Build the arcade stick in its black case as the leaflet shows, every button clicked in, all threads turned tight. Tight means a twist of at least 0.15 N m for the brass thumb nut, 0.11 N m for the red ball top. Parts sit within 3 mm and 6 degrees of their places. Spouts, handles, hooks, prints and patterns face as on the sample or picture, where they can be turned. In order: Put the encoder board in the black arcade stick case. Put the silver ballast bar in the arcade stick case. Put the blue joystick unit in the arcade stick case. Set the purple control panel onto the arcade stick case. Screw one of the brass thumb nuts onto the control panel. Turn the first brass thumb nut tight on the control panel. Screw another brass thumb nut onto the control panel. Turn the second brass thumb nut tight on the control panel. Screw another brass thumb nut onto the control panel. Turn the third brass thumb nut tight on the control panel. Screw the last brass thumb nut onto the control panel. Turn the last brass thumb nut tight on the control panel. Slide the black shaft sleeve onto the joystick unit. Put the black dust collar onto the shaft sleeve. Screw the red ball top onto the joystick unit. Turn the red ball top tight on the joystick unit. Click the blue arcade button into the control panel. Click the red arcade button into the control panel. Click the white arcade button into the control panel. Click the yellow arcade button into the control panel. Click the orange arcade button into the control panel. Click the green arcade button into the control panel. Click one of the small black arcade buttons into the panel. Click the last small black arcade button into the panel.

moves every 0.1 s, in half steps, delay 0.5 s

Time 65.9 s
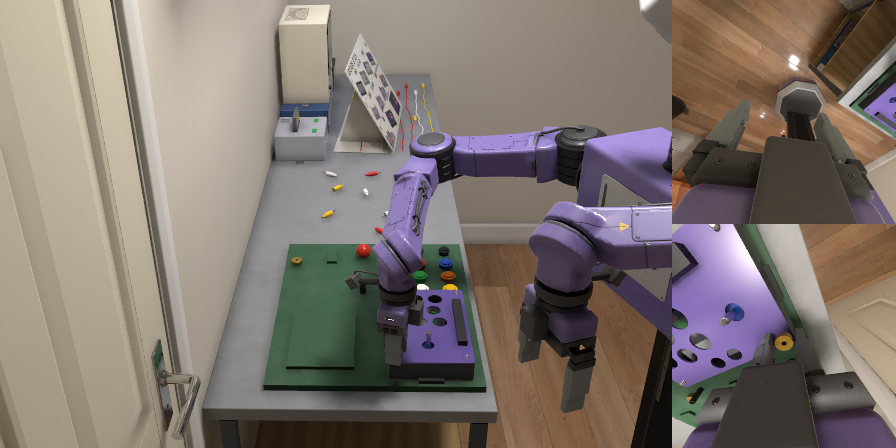C529 R522729532500600500487500401032e546665611 L565671445500600500469500595094e645603422

R500500500500354500500
R500500500500392500500
hold
hold
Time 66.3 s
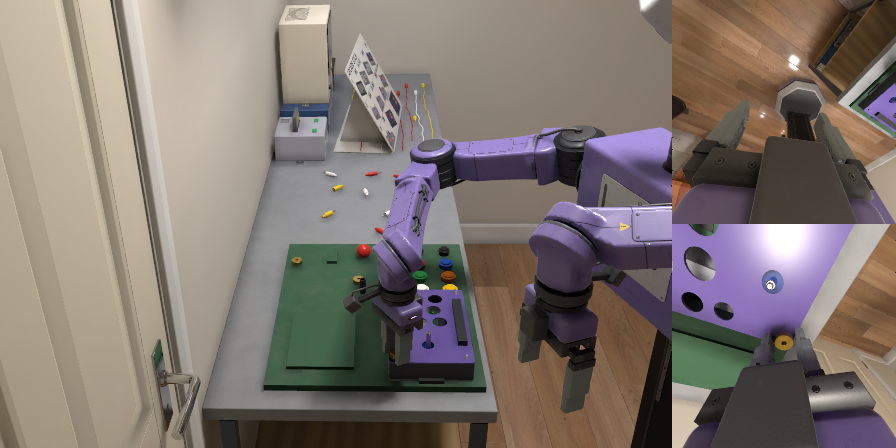C529 R522729532500600500567500426032e547669612 L565671445500600500469500595094e645603422

hold
hold
hold
R502500501500548500468e500498503
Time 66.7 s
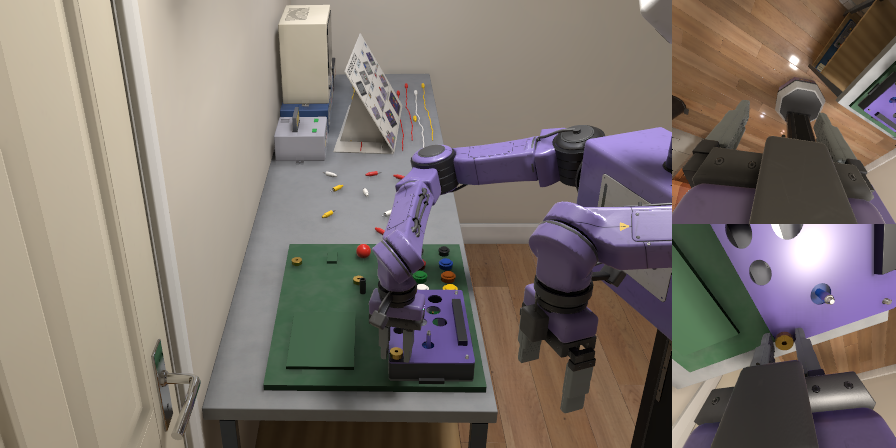C529 R522729532500600500598500482032e547671611 L565671445500600500469500595094e645603422

R502500501500596500500
R500500500500636500500e497484503
R500500500500650500500
R500500500500654500500e496480499
